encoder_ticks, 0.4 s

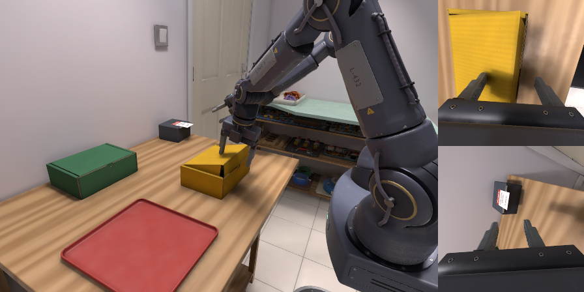R joints 13 39 9 95 25 -15 24, 688 -255 932, 85 4 -52, -49 -29 -82, 46. L joints -35 41 -11 99 -15 38 -55, 483 4 887, 19 -12 -98, -98 0 -19, 89. Torso joints 469. Base. Camera 190 683 1226, 43 -82 -38, -88 -48 4
2193,2493,2153,3126,2332,1876,2316,46,1652,2514,1918,3169,1883,2479,1426,89,469,0,0,2048

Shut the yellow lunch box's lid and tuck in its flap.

2075,2651,1958,2811,2508,2098,2382,46,1705,2555,1957,3119,1924,2554,1382,88,469,0,0,2048
